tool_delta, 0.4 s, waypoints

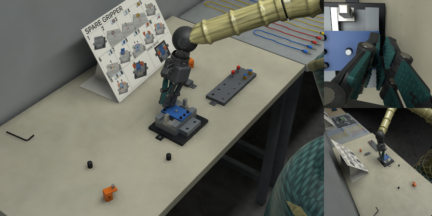R 24 1079 1378, -24 96 -17, -59 0 81, 8. Base. Camera 1164, 0 63 78, 100 0 0

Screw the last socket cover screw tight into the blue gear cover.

R496510499477500578492 B500500500
